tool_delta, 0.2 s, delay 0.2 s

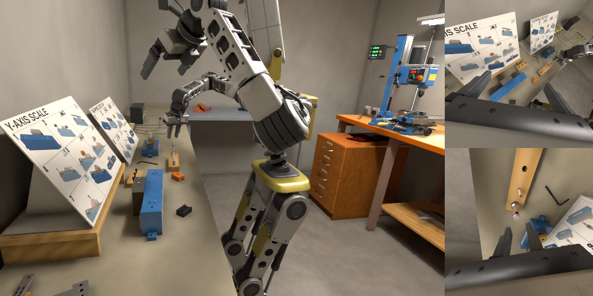R -228 352 1216, -21 95 25, -78 -1 -63, 30. L -148 28 689, -55 67 50, 62 -8 78, 110. Base. Camera 480, 2 32 95, 100 -5 0

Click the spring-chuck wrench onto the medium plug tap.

R505499513501500497500 L500500500 B500500500
